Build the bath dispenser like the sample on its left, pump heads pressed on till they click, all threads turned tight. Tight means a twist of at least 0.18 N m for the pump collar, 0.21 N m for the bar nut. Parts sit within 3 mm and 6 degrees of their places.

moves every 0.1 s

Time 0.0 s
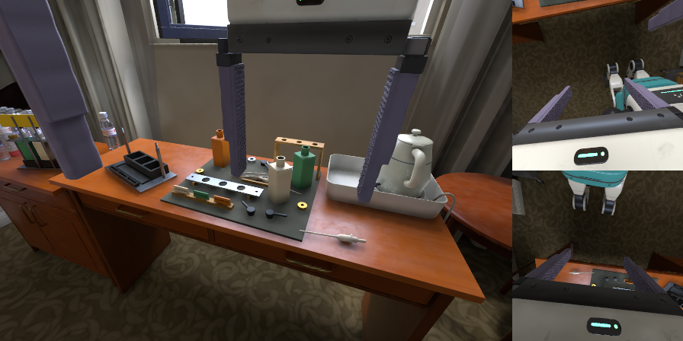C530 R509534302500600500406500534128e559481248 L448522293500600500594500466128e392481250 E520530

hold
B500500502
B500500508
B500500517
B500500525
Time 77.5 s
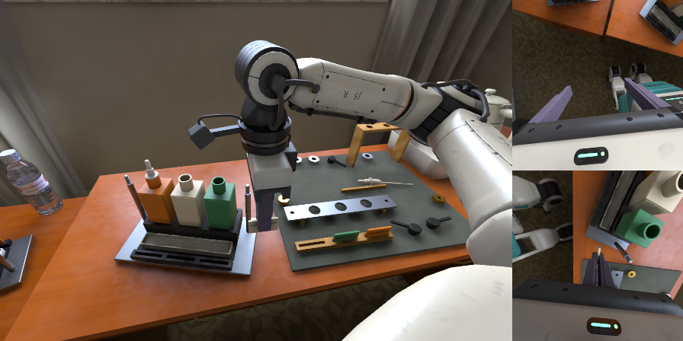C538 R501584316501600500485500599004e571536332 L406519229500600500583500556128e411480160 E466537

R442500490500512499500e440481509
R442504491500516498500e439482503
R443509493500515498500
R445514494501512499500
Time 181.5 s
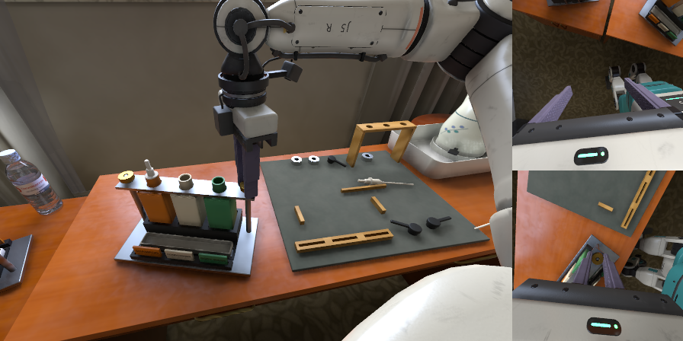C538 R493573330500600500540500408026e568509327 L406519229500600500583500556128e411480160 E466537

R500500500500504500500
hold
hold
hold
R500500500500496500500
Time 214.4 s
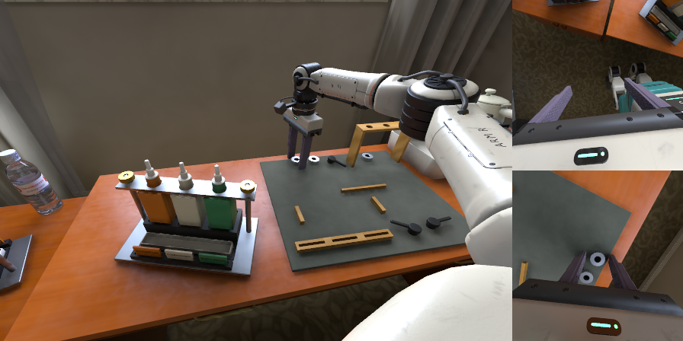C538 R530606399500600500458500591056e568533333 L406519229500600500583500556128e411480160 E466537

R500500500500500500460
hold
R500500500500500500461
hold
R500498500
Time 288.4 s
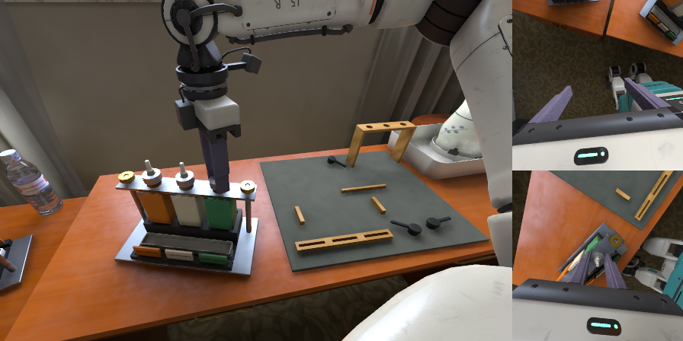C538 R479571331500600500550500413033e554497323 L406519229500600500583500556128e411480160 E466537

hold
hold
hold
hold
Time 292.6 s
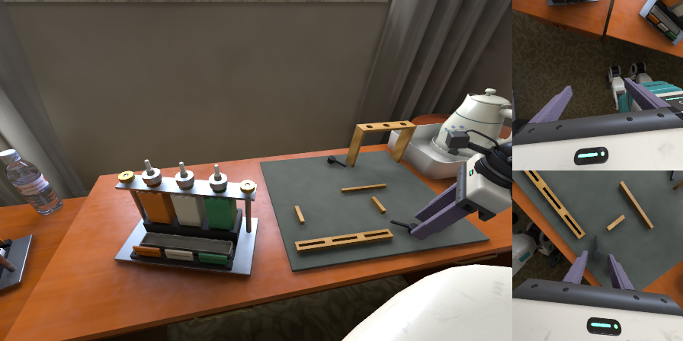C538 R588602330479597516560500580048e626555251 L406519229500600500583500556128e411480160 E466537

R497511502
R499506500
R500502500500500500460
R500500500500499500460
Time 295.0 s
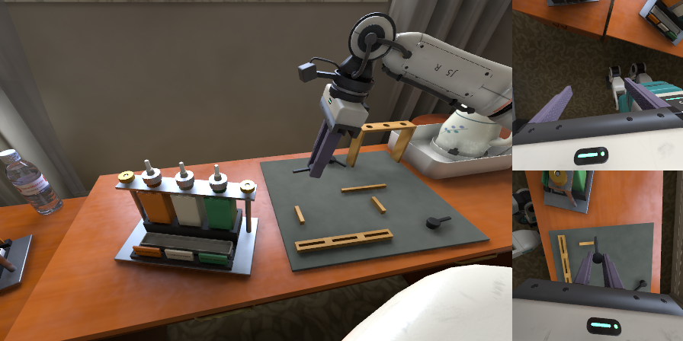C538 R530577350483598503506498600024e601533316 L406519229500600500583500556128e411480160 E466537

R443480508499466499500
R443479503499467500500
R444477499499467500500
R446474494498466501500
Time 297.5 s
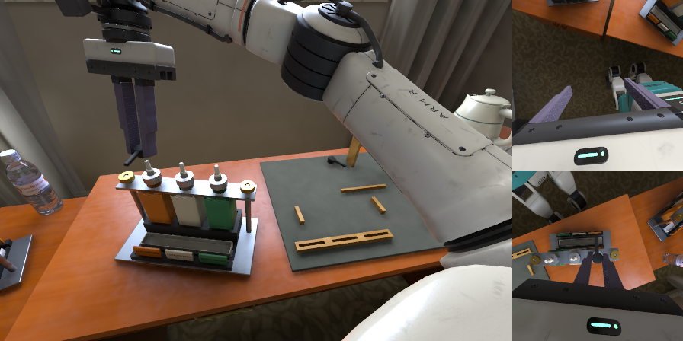C538 R446555334492597476405500531024e517512322 L406519229500600500583500556128e411480160 E466537

R500509503500502500500
R500511503500502500500
R500511501
R500511500
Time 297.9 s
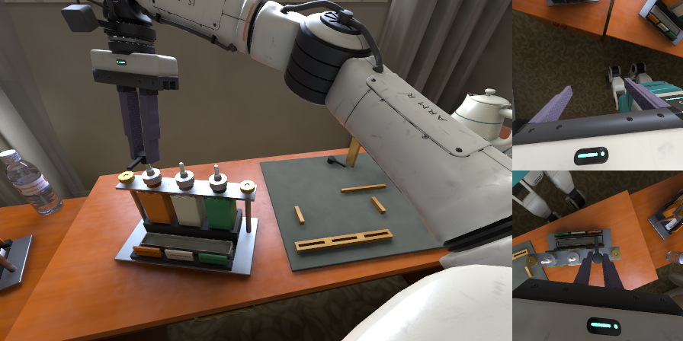C538 R446559335491597476406499534024e519514324 L406519229500600500583500556128e411480160 E466537

R499513500
R499517500
R499520500
hold
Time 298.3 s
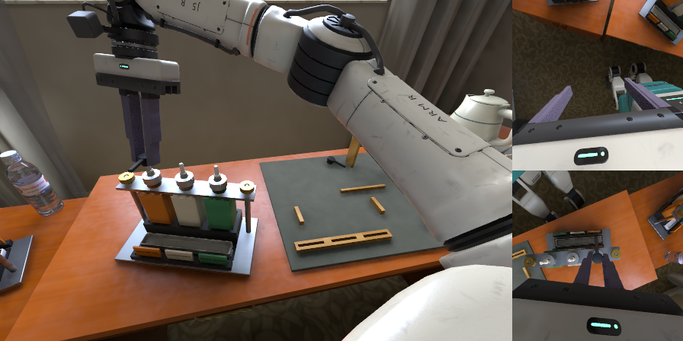C538 R445561335490597476406498534024e520515325 L406519229500600500583500556128e410481160 E466537

R499518500
hold
hold
R499508501
R499501501500500498518
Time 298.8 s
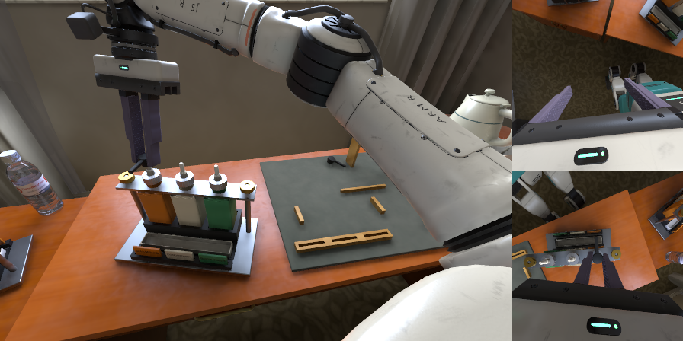C538 R446560335491597476406500534024e519515325 L406519229500600500583500556128e410480160 E466537

R499500500500500499500
hold
hold
hold
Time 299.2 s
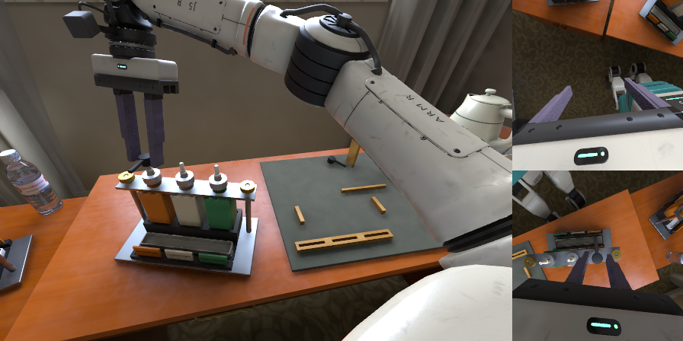C538 R446560335491597476406500534042e519515324 L406519229500600500583500556128e411480160 E466537

hold
R500499501
R501497501
R501494501
R501492502
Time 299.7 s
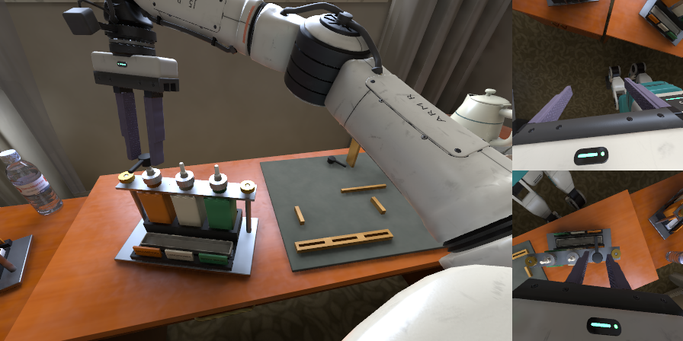C538 R446559335491597476406500534042e519515324 L406519229500600500583500556128e411480160 E466537

R500492502502500499500
R500493500514500495500
R500494498524500491460
R499496497518500494460
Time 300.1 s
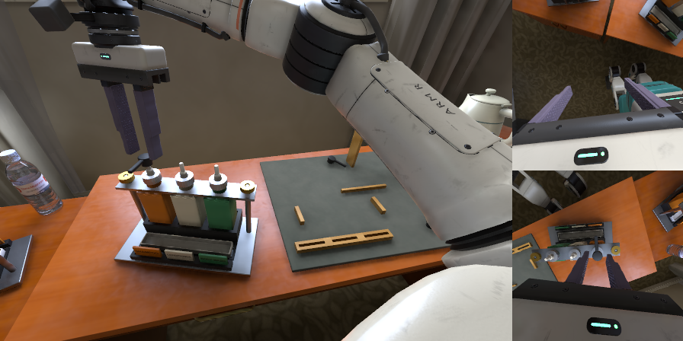C538 R446556335498600494406500534042e517509321 L406519229500600500583500556128e411480160 E466537

R500499500507500498460
hold
hold
R499500499500500500479
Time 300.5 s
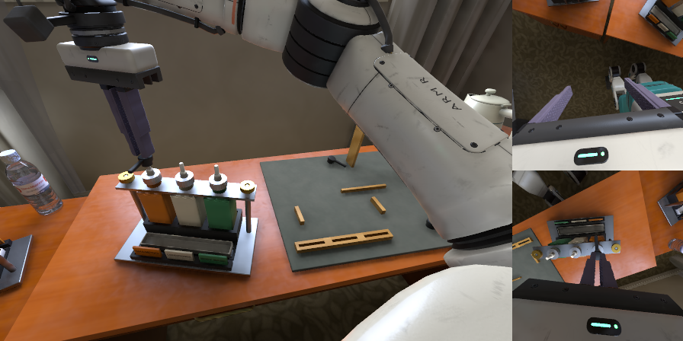C538 R446556335500600501406499534000e517508320 L406519229500600500583500556128e411480160 E466537

hold
R500500500
hold
R500502500
R500505500
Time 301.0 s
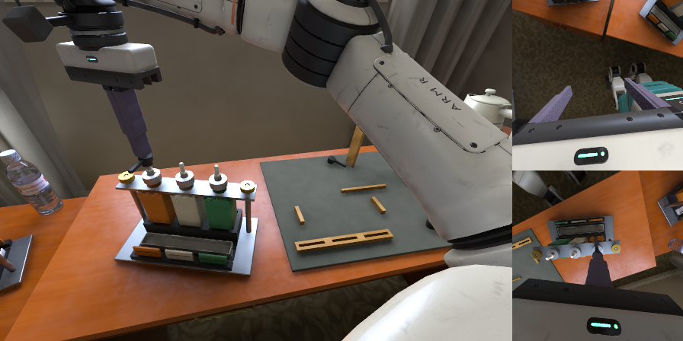C538 R446556335500600501406499534000e517508320 L406519229500600500583500556128e411480160 E466537

R500506500
R500506500
R500507500
R500509501
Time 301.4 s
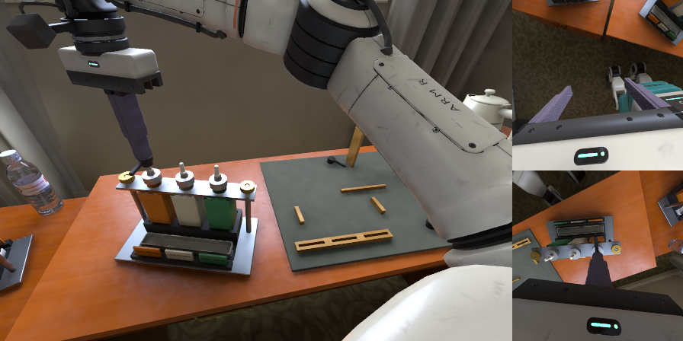C538 R446557335499600501406499534000e518508321 L406519229500600500583500556128e411480160 E466537

R500510501499500499500
R500512501
hold
hold
R500506501
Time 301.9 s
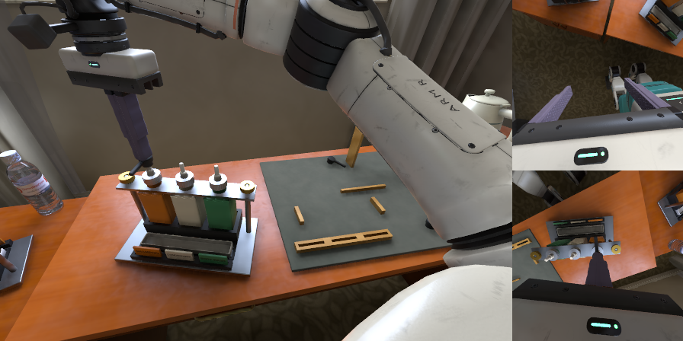C538 R446557335499600501406499534000e517509321 L406519229500600500583500556128e410481160 E466537

R500500501
R500492501
R501485501500500500540
R505484499500500500540
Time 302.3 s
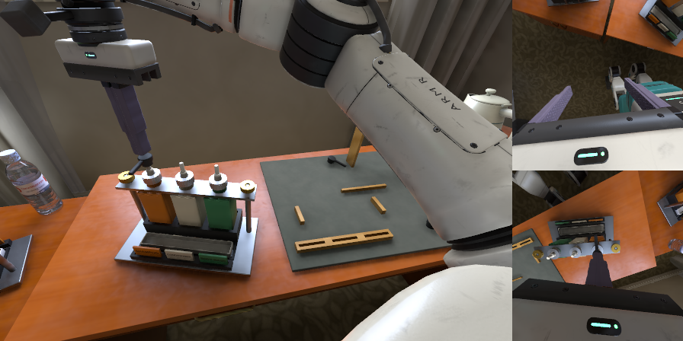C538 R446554335500600500406500534000e516507319 L406519229500600500583500556128e411480160 E466537

R511488498500500500540e512490501
R525495497500501500540
R539499496500503501500
R550503496499512503500
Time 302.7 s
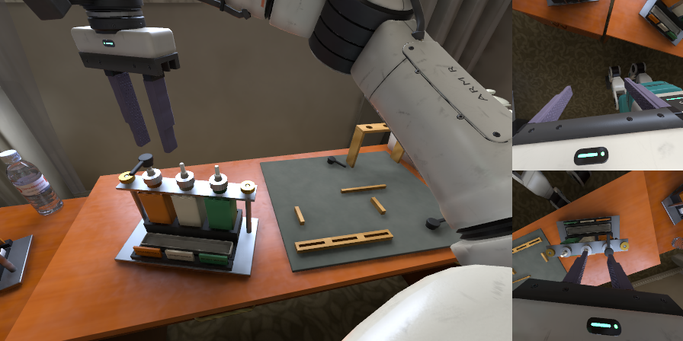C538 R454551334500600500406500535048e528504323 L406519229500600500583500556128e411480160 E466537

R556506496499524505500
R558508496497533507500
R559510496495538508500
R558512497494540508500e577516494
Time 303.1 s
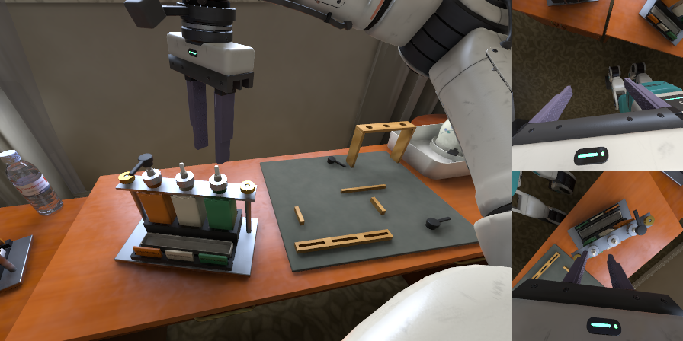C538 R481554332489599500432492573048e560508328 L406519229500600500583500556128e411481159 E466537

R558514498493540508500e575521487
R557515499491538508500e571528482
R557517501491534507500
R557517501494523504500
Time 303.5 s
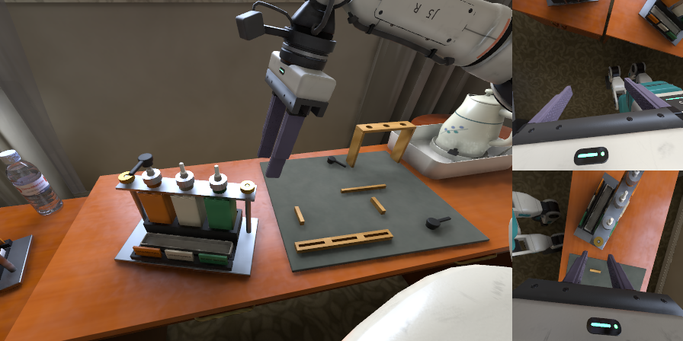C538 R506561332476597499482497598048e592520320 L406519229500600500583500556128e411480159 E466537

R558517501497511501500
R559516502498504500500
R560516502
R560515502
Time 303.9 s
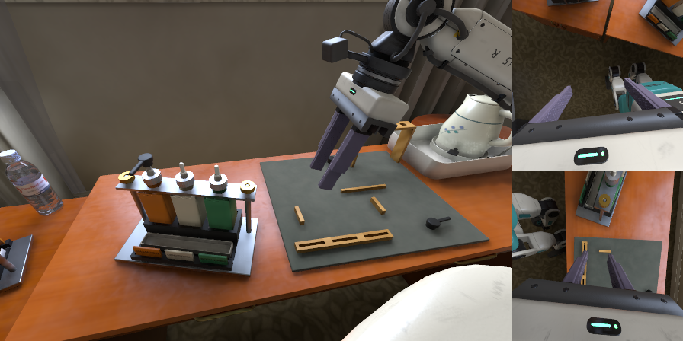C538 R531568332473596498493500600048e611536306 L406519229500600500583500556128e411480159 E466537

R560514502
R561513502e519531465
R561513502e515526466
R560513503e515513463
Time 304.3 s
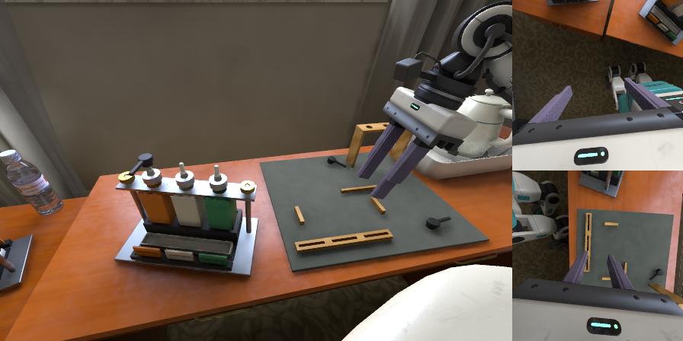C538 R557574333473596498493500600048e621549290 L406519229500600500583500556128e411480159 E466537

R561514502e515501459
R561514502e514490458
R561516502e512480459
R559518502e508477465
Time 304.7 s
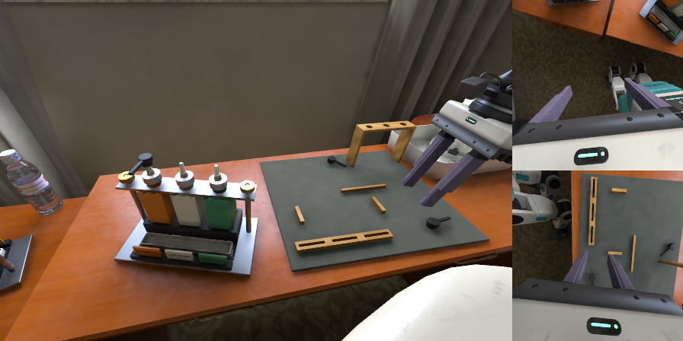C538 R580579334473596498493500600048e627546271 L406519229500600500583500556128e411481160 E466537

R555519503e505472471 Le499498499
R545521502e502476480
R532522501e501490487
R515520501
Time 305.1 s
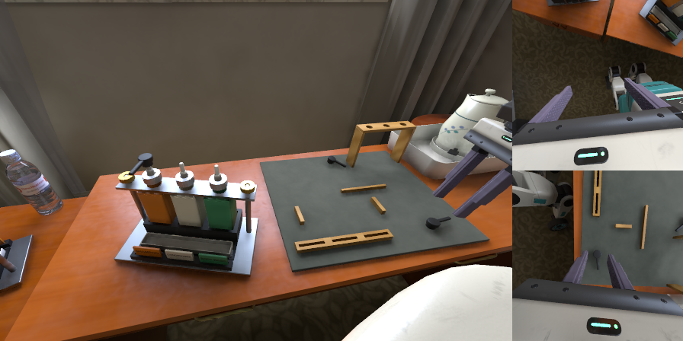C538 R603589334474596498493500600048e628538262 L406519229500600500583500556128e411480160 E466537

R503517501
R499510500
R499503500
hold
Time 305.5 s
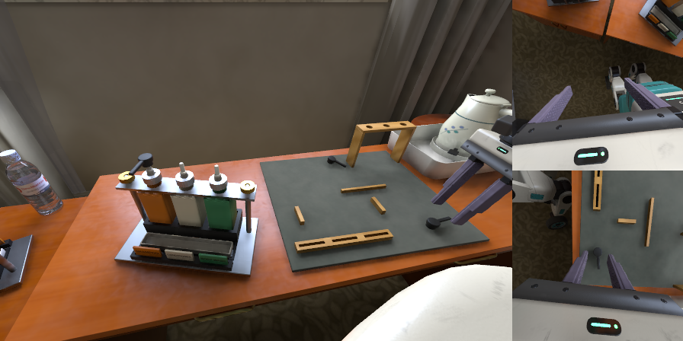C538 R604594334474597498493500600048e628538262 L406519229500600500583500556128e411480160 E466537

hold
hold
R497509500
R494517499500501500500
R494520499
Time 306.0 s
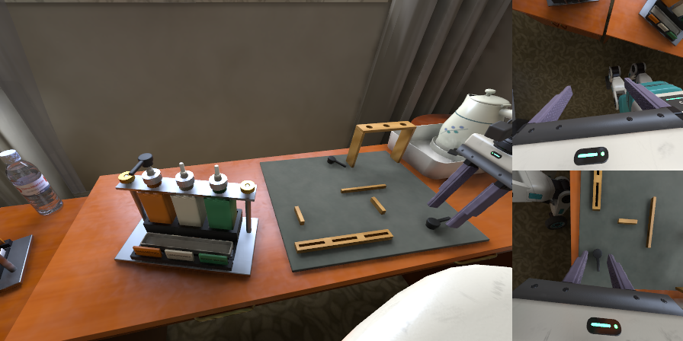C538 R602598334474597498493500600048e628538261 L406519229500600500583500556128e411480159 E466537

R495518500
R496515500
R496511500
R498506500
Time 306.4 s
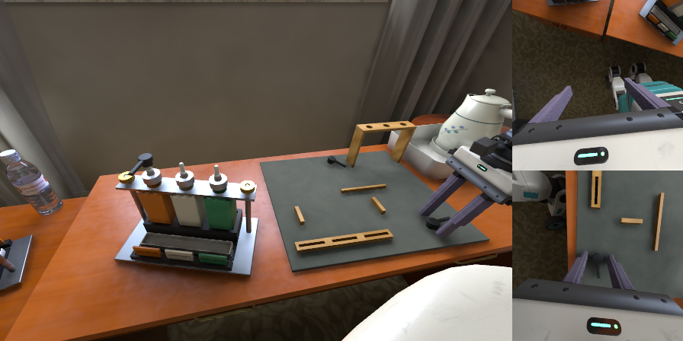C538 R601604334474597498493500600048e628538261 L406519229500600500583500556128e411480160 E466537

R500502500501500500460
R500500500501500500460
R500500500500500500460
R500500500500500500460
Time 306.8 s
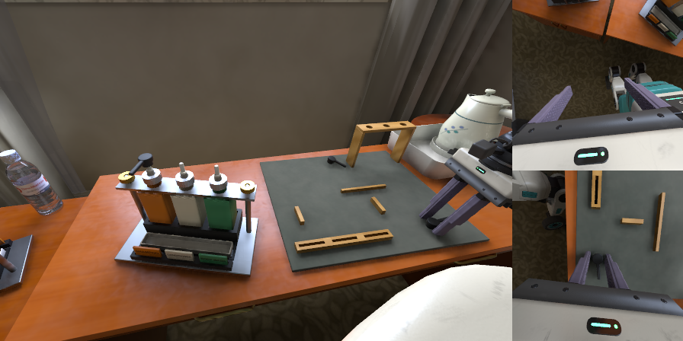C538 R600605334474597499494499600025e628539261 L406519229500600500583500556128e411480160 E466537

R500500500500500500475
hold
R500499500
R500492500e500503500
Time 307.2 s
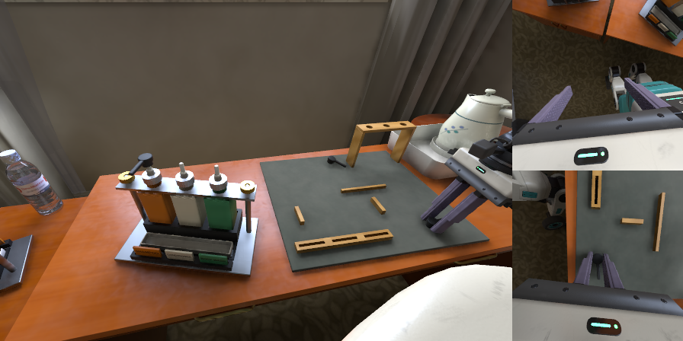C538 R600604334474597499493500600024e628539261 L406519229500600500583500556128e411480159 E466537

R499485500
R492481502
R483481504
R469478506
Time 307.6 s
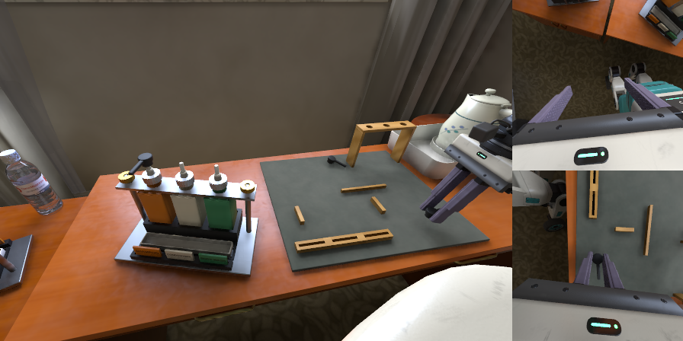C538 R595596335474597499494499600024e628538262 L406519229500600500583500556128e411480160 E466537

R457475508
R450475511499504499500e496499531
R447477511499510499500e493500536
R445481511498519498500e491500538
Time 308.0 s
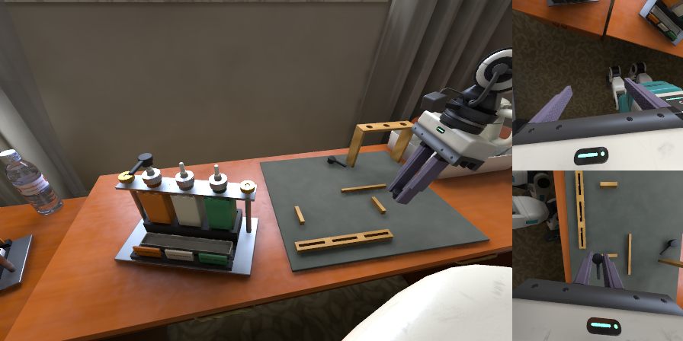C538 R576587339476597500500500600024e626537275 L406519229500600500583500556128e411480160 E466537

R445485511497527497500
R444488511498532496500
R443492510499535496500
R442495509499537497500
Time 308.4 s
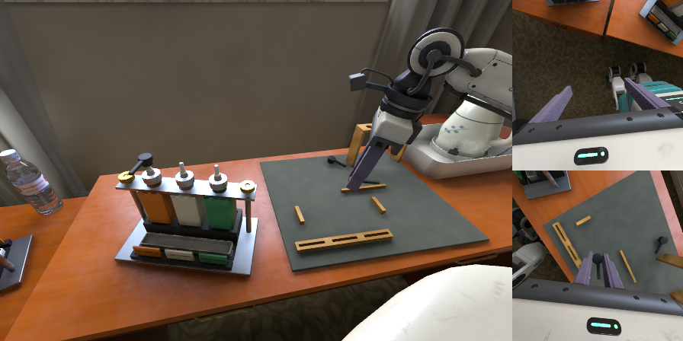C538 R548581344485599507550502586024e619537295 L406519229500600500583500556128e411480160 E466537

R442496509500538498500
R442495508501538498500
R442493507502537499500
R444487506503537499500e441496544
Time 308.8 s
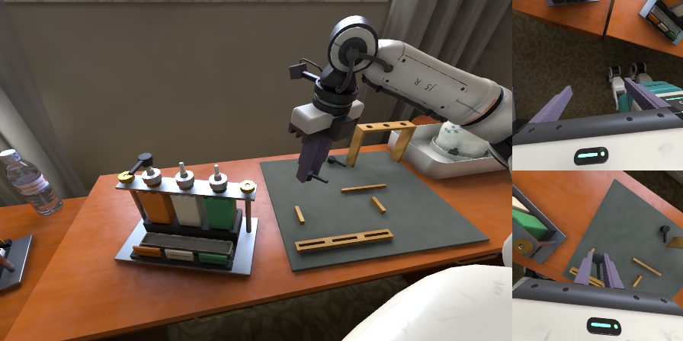C538 R523578347494599514589498547024e598539319 L406519229500600500583500556128e411480160 E466537

R446480504503537500500e440481536 Le499499499
R448472502504537501500e444465525
R451467500505536501500e446455515
R453464497506533502500e448448505
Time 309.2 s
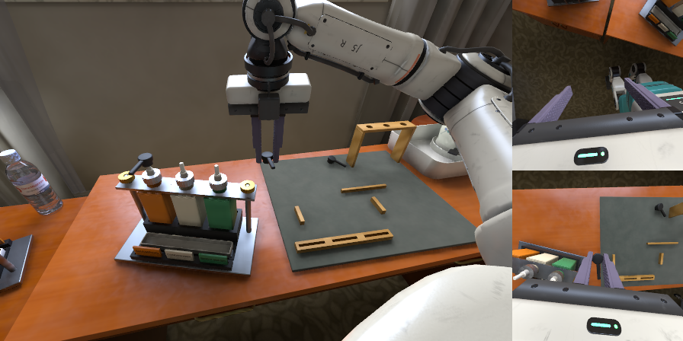C538 R501566348504598521600497494024e573526331 L406519229500600500583500556128e411480160 E466537

R454464493506528502500e451444495
R452469487504519502500e452446487
R450475482502511501500e453450480
R449484479501505501500e453463480
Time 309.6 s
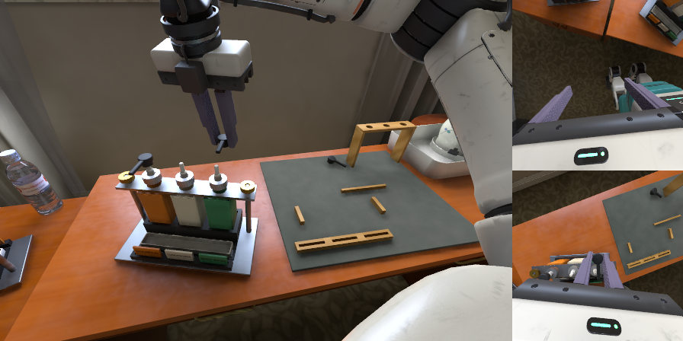C538 R480553342509596525595499468024e550502326 L406519229500600500583500556128e411480160 E466537

R450491477e454480484
R459498480
R470503484
R483508490
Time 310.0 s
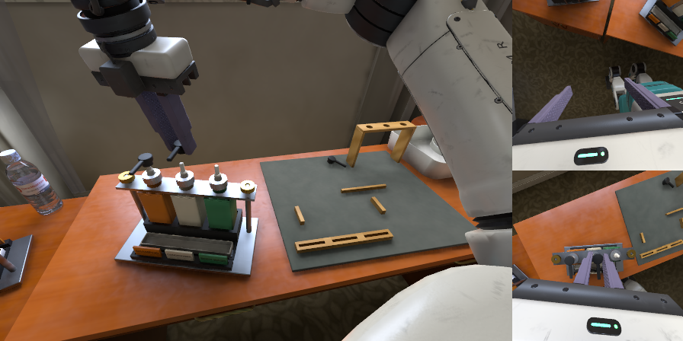C538 R465552334509596525595500468024e533497320 L406519229500600500583500556128e411480160 E466537

R493510496
R498507499
R500503500
hold
hold
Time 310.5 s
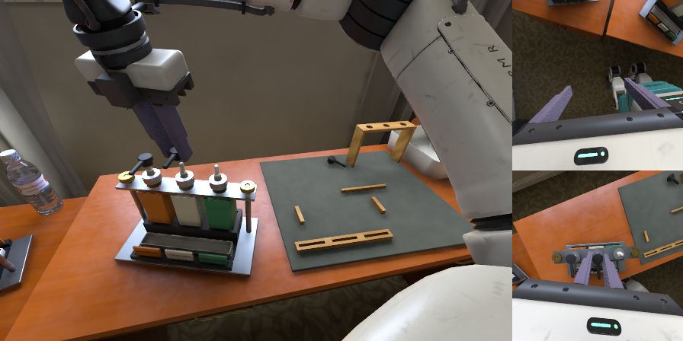C538 R463555333508597525595500468024e532498320 L406519229500600500583500556128e411480160 E466537

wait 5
R500504501
R500508502
R500511502
R500510501
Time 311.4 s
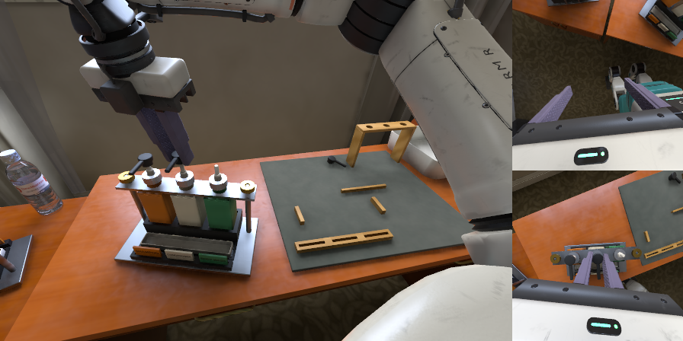C538 R463558334508597525595500468024e532499321 L406519229500600500583500556128e411480160 E466537

R500510500
R500512500
R500515500500500500500
R500517500
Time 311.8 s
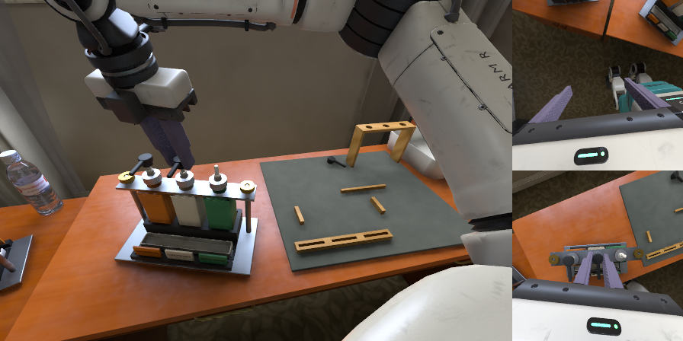C538 R463561334508596526595501468024e532500322 L406519229500600500583500556128e410481160 E466537

R500514500
hold
hold
R500507500
R500500500498499499512
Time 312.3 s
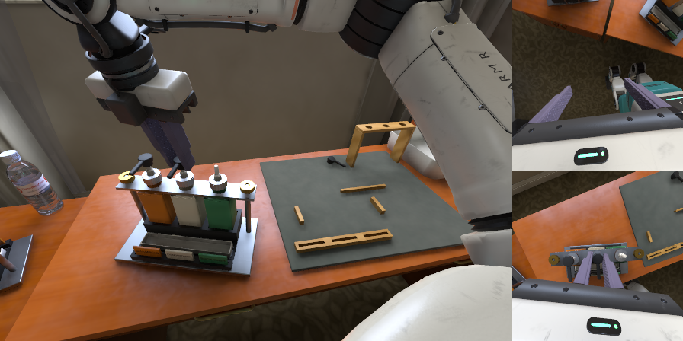C538 R463560334508596526595501468024e532500322 L406519229500600500583500556128e410481160 E466537

R500499500
hold
hold
hold
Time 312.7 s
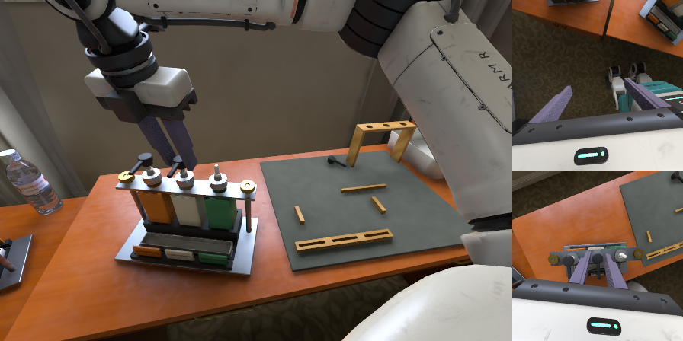C538 R463560334508596525595500469036e532500322 L406519229500600500583500556128e411480160 E466537

hold
R500498500
R500492500
R500485500500500500512
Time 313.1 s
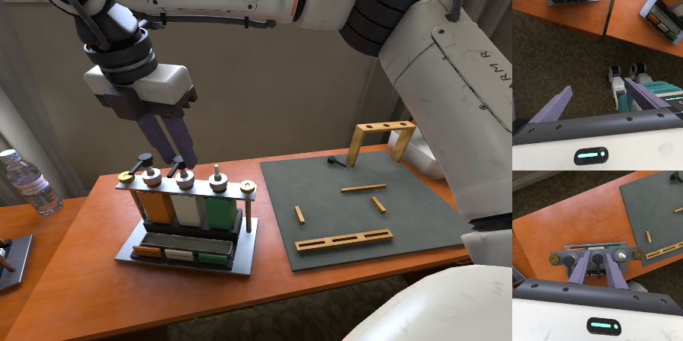C538 R463559334508596525595500469036e532500322 L406519229500600500583500556128e411480160 E466537

R504482503
R510483508
R523487517
R533490525499498500500
